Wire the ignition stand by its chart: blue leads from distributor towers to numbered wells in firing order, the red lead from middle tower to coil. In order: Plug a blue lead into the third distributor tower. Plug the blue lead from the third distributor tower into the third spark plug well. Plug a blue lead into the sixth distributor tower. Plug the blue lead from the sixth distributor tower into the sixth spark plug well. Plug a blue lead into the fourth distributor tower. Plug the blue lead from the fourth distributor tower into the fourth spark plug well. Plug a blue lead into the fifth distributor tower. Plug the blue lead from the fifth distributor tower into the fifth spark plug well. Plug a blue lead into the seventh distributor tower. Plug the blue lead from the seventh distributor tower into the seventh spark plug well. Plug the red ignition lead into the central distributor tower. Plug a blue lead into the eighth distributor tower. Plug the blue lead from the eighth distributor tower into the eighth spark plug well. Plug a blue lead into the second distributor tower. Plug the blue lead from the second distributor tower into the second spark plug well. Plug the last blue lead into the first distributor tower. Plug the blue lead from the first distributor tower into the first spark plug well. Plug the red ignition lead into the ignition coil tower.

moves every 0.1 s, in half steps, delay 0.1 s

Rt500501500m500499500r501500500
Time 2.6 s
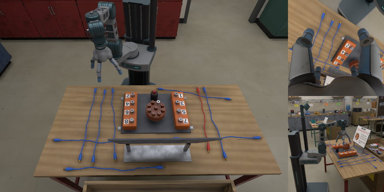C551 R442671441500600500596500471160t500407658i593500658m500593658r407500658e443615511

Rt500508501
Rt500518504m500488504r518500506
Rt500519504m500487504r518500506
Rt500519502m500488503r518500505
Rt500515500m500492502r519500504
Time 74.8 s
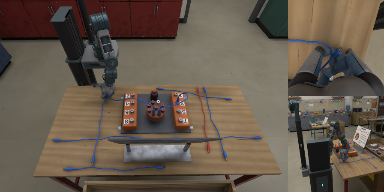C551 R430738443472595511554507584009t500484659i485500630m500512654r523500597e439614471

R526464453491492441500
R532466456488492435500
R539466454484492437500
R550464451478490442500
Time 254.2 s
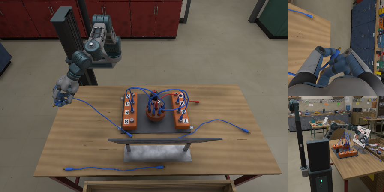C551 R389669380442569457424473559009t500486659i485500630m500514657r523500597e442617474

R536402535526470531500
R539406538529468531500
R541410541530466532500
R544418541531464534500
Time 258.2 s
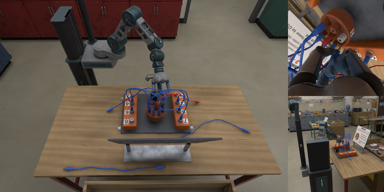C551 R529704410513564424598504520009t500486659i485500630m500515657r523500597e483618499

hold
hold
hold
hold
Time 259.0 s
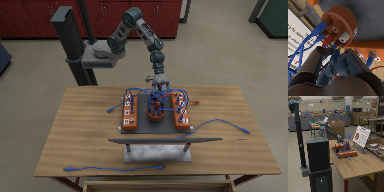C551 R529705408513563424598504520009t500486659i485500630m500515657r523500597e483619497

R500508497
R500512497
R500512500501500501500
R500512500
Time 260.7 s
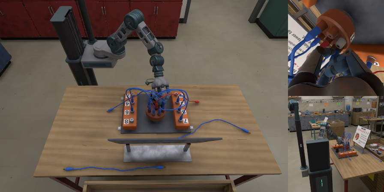C551 R529711408513563424598505521009t500486658i485500630m500514656r523500597e486622495

R501506501
R500498503
R499496501
hold
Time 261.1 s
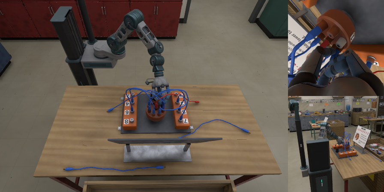C551 R529710408513564425598505521009t500486658i485500630m500514656r523500597e485621495

hold
Rt500490498m500504500
Rm500506500
Rt500490498m500507500
R500500500t500486500m500504500
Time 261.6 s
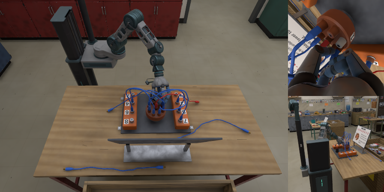C551 R529710408513565425598505521017t500481657i485500630m500517656r523500597e485621495

Rt500493501m500500501
Rt500498501m500497500
Rt500503501m500497501
hold
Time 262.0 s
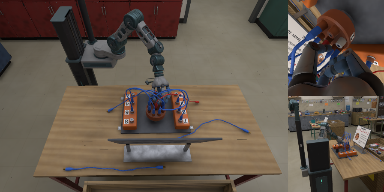C551 R529710408513565425598505521030t500470657i485500630m500520657r523500597e485621495

Rt500502500
hold
hold
R499498507
R497494517
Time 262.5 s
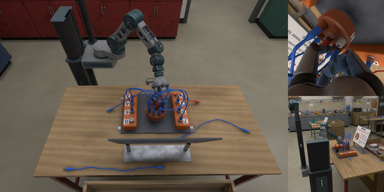C551 R529710408513565425598505521025t500474657i485500630m500518658r523500597e485621495

R495490528
R492488540
R491486552
R486484562
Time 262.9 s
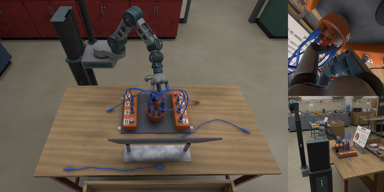C551 R528708415513565425598505521025t500474657i485500630m500518658r523500597e483619499

R468494564504496504500
R448506561510488513500
R430512552519478521500
R420512542526470528500
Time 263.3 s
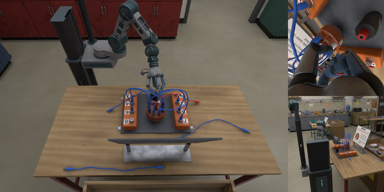C551 R520707428514569429596509528025t500474657i485500630m500518658r523500597e477613507

R415510526531462528500
R412510515534460528500
R410510507534460528500
R411510502534460528500
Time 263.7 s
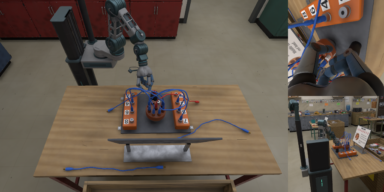C551 R502710435515585449582518554025t500474657i485500630m500518658r523500597e458608508

R409512498531460528500
R407514495526460531500
R411520497520460534500
R417526497516458538500
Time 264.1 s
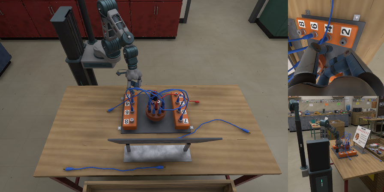C551 R483713436507595470559520578025t500474657i485500630m500518658r523500597e447607502

R425530496512456542500
R432532495509456545500
R439534491509454545500
R442536485512452545500
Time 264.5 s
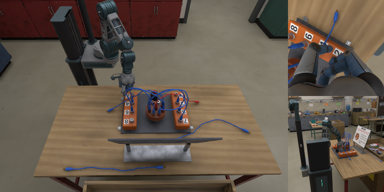C551 R467720435486597478524525594025t500474657i485500630m500518658r523500597e447608495

R442538474515454542500
R442540462514458537500
R440540450513466530500
R440536441512474523500
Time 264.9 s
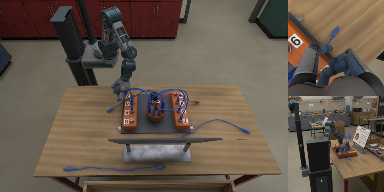C551 R454728429466592481486515598025t500474657i485500630m500518658r523500597e454612483

R449530441507484513500
R460522449503492506500e481522451
R479510471e480512472
R490502490
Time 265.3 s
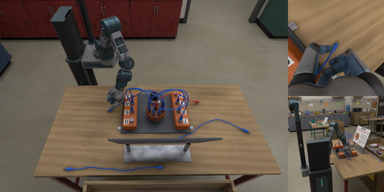C551 R444733419460590482476508597025t500474657i485500630m500518658r523500597e454619470

hold
R501500501
hold
R497510500500496500500
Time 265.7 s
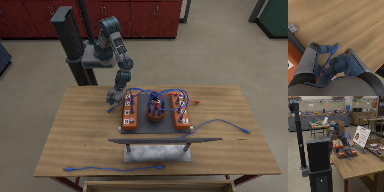C551 R443733418460590482475509597025t500474657i485500630m500518658r523500597e452619469

R492526500500488497500e486508486
R484538499501486496500e481512479
R482536496e488514477
R489528497
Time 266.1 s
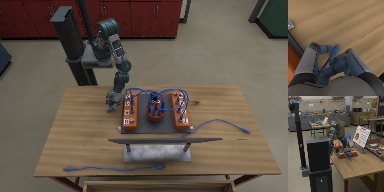C551 R441739417463590480469508595025t500474657i485500630m500518658r523500597e451620466

R496520499
R497512500
hold
hold
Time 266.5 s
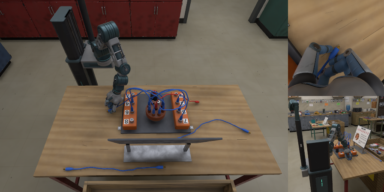C551 R440743417463591480469509595025t500474657i485500630m500518658r523500597e451623463

Rm500501500
hold
Rt500511500m500491498
Rt500515499m500484492
Rt500516497
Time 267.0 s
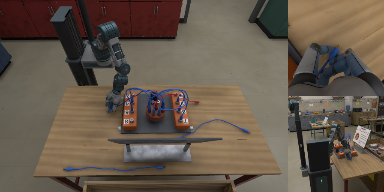C551 R440743417463591479469509595017t500478658i485500630m500515657r523500597e451623463

Rt500518494m500485491
Rt500520492m500485491
hold
Rm500483490
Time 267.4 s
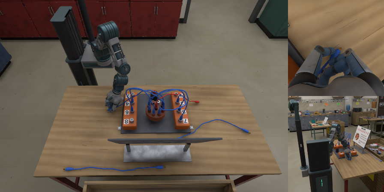C551 R440743417463591479469509595011t500485659i485500630m500514657r523500597e451623463

Rt500516492m500481489
hold
hold
hold
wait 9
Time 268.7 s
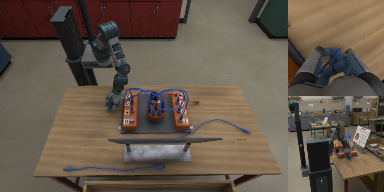C551 R440743417463591479469509595011t500485659i485500630m500515657r523500597e451623463

hold
hold
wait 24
R500488500
R503476503
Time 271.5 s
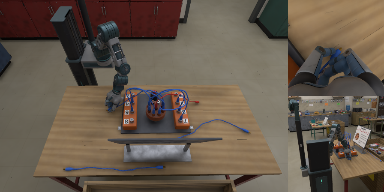C551 R440743417463591479469509595011t500485659i485500630m500515657r523500597e451623463

R519474521497504492500
R536480538494510480500
R536476532493520462500
R524468512495526445500
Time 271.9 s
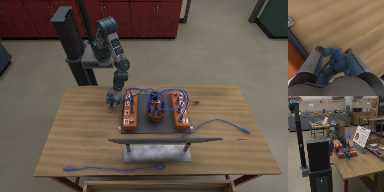C551 R444738421468592478472513595011t500485659i485500630m500515657r523500597e448618469

R510462493499524435500
R504460479505520432500
R505454466512514433500
R507446453515506436500
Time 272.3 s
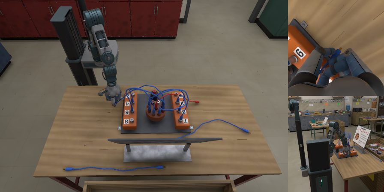C551 R449731421505598479496522598011t500485659i485500629m500515657r523500597e428611476

R511440443514492440500
R519438438514482446500
R529440430509474453500
R539448426502472458500
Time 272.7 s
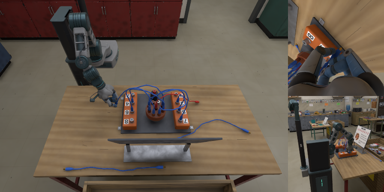C551 R453719411545589489501512599011t500485659i485500629m500515657r523500597e411613468

R550462426500476460500
R557480427498484465500
R562498434498492470500
R562512446500496477500
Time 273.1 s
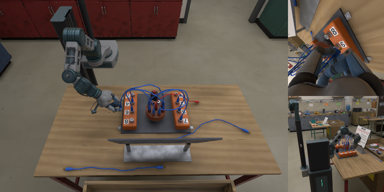C551 R463710396568574499487513598011t500485659i485500629m500515657r523500597e406626450

R555518458500500483500
R546520467500502489500
R537516477
R528514483
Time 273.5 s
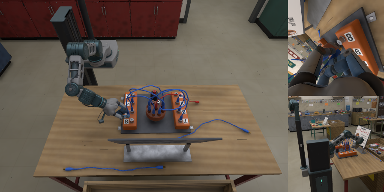C551 R475713386576565500487514598011t500485659i485500629m500515657r523500597e410639440

R517510491
hold
hold
hold
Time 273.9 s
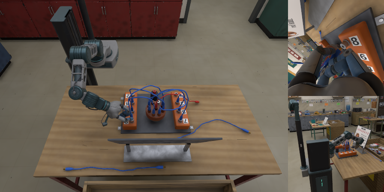C551 R479715384576564500488514598011t500485659i485500629m500515657r523500597e412642438

hold
hold
R499504501504502499500
R499510501506504497500
R499514499
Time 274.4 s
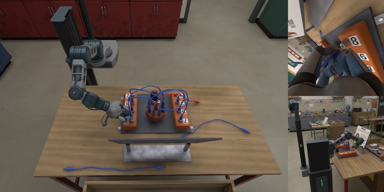C551 R478716384577564500489513599011t500485659i485500629m500515657r523500597e412642438

R500512500501502499500
R500512500
R500512500
R501510501
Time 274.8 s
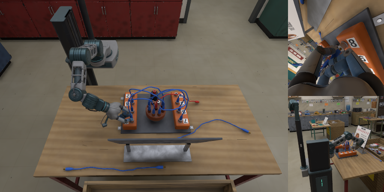C551 R478718384578563500491512599011t500485659i485500629m500515657r523500597e412644437

hold
hold
hold
hold
R500506500
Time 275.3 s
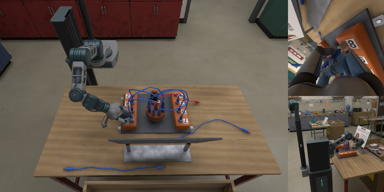C551 R478719384578563499491512599011t500485659i485500629m500515657r523500597e412645437

R500512500
R500518500
R500524500
R500528500
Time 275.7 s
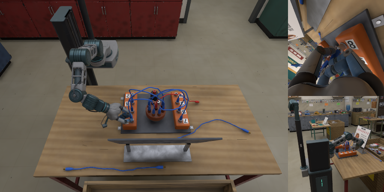C551 R478720384578563499491512599011t500485659i485500629m500515657r523500597e412645437

R501530499
R501520499
R499516499
hold
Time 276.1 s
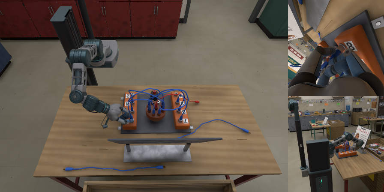C551 R478721384578562499490513599010t500485659i485500629m500515656r523500597e412647436

hold
R501506499
R501496499
R500496500
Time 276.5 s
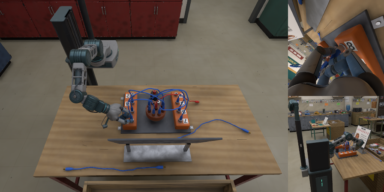C551 R478721384578563500491512599010t500486659i485500629m500515656r523500597e412646436

hold
hold
Rt500490498m500507500
hold
R499498499t500490498
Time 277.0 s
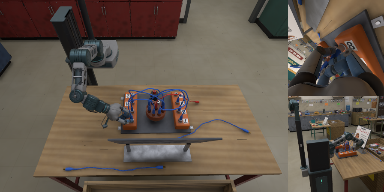C551 R478721384578563500491512599011t500486659i485500629m500515657r523500597e412646437

Rt500486500m500505500
Rt500494501m500500501
Rt500498501
Rt500503501m500498501
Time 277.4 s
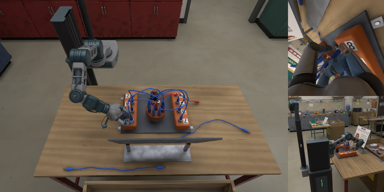C551 R478721384578563500491512599032t500471657i485500629m500522657r523500597e412646437

Rt500503500m500498500
hold
hold
R493498501t500501500
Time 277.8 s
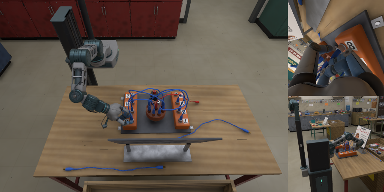C551 R478721384578563500491512599028t500473658i485500629m500520657r523500597e412646437

R483496500
R470492499
R462490499503502500500
R452492500517516497500
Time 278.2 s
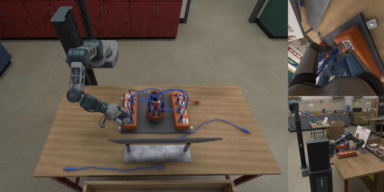C551 R474719384578563500491512599027t500474658i485500629m500520657r523500597e410645437

R448496502532530493500
R456500505542542488500
R472500509549548487500
R486498511551548485500
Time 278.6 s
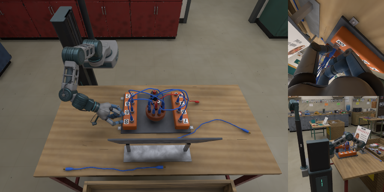C551 R464719385581558495515488598027t500474658i485500629m500520657r523500597e402644438

R489496511552548484500
R489496511552548484500
R492496511552548484500
R496496513552546481500
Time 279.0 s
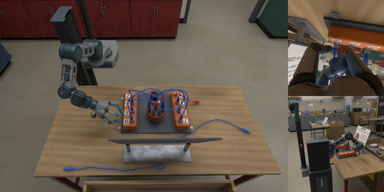C551 R462718387585552486543450575027t500474658i485500629m500520657r523500597e399640440

R496496513551546480500
R494496511551546480500
R497496514552546481500
R499496513551546480500
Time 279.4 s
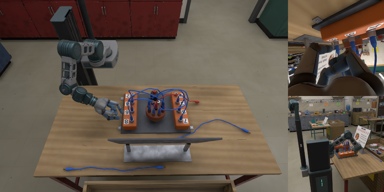C551 R461717389585546475552421534027t500474658i485500629m500520657r523500597e398637443

R499496513551546480500
R497494514552546478500
R497494514551546480500
R497496514551548480500
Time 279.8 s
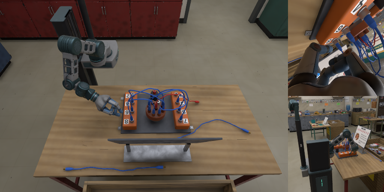C551 R461716391583544465544410491027t500474658i485500629m500520657r523500597e399632447

R499496513551548480500
R499494513552548481500
R499494513551546483500
R497494514551546483500
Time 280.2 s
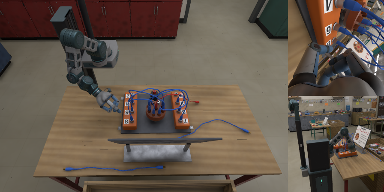C551 R460715394574548452515420442027t500474658i485500629m500520657r523500597e403626452

R496494513552548484500
R497494511554548483500
R499494513554548483500
R499494513552548481500
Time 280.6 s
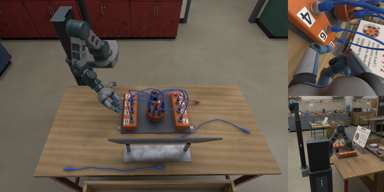C551 R459714396564557448481447417027t500474658i485500629m500520657r523500597e411618461

R497492511551548483500
R497492511551548483500
R499494513551550483500
R499494516551550483500
